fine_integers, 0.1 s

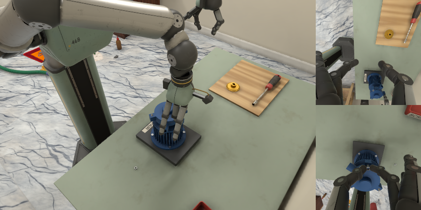R 574 1 182, 1 0 -100, 22 -98 0, 5, tips 0 -13 144, 23 88 140, 0 10 146, -23 89 140. L 433 343 291, 0 0 -100, 100 0 0, 47, tips 0 33 145, 23 -103 129, 0 -32 146, -23 -103 129. Base. Camera 869 -401 761, -48 49 -73, 75 66 -5
57409,66,18167,31201,3462,101,537,0,-1296,14447,2303,8764,14050,0,1011,14589,-2303,8850,14015,43314,34270,29084,22171,22180,-13,4725,0,3341,14462,2303,-10266,12902,0,-3153,14637,-2303,-10267,12901,0,0,0

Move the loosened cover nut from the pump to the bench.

57345,50,18990,31211,3464,99,0,0,-533,14144,2303,8265,14350,0,-142,14088,-2303,8550,14215,43301,34250,29093,22172,22180,-1,4807,0,3349,14453,2303,-10211,12861,0,-3188,14642,-2303,-10212,12860,17,1,0
